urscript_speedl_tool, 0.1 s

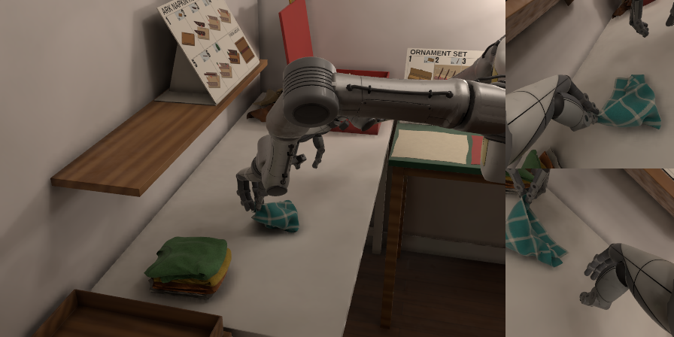R 135 785 1589, -3 100 0, -99 -3 12, 35, tips 14 25 134, 25 76 136, 7 76 135, -11 77 131. L -20 785 1351, -2 100 2, 54 3 -84, 0, tips 17 -44 134, 27 -55 136, 6 -52 135, -11 -51 131. Base. Camera 888, -2 45 89, 100 4 0

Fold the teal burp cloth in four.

speedl(in_tool([0.014, 0.046, 0.006, 0.00, 0.02, -0.51]), a=5) # right
rq_move(168) # right
set_thumb([0.000, 0.000, 0.000]) # right
set_index([0.000, 0.000, 0.000]) # right
set_middle([0.000, 0.000, 0.000]) # right
set_ring([0.000, 0.000, 0.000]) # right
speedl(in_tool([0.000, 0.000, 0.000, 0.00, 0.00, 0.00]), a=5) # left
rq_move(255) # left
set_thumb([0.000, 0.000, 0.000]) # left
set_index([0.000, 0.000, 0.000]) # left
set_middle([0.000, 0.000, 0.000]) # left
set_ring([0.000, 0.000, 0.000]) # left
set_base([0.000, 0.000, 0.00])
